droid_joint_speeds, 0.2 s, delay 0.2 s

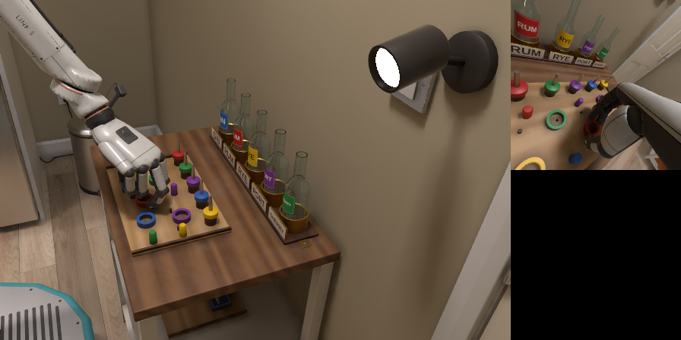R joints -2 11 141 -93 34 119, 496 -82 32, 0 -2 -100, 64 -77 1, 34, tips 20 37 177, 34 91 178, 9 92 178, -14 57 90, -30 56 81. Torso joints 464. Base. Camera 364 -945 690, 36 75 -56, 91 -40 5

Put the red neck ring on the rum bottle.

[-0.09, -0.03, -0.49, 0.81, 0.20, -1.03, 0.86, 0.000, 0.000, 0.000, 0.000, 0.000, 0.000, 0.000, 0.000, 0.000, 0.001, 0.005, -0.013, -0.003, 0.005, -0.014, 0.000, 0.000, 0.000, 0.00]
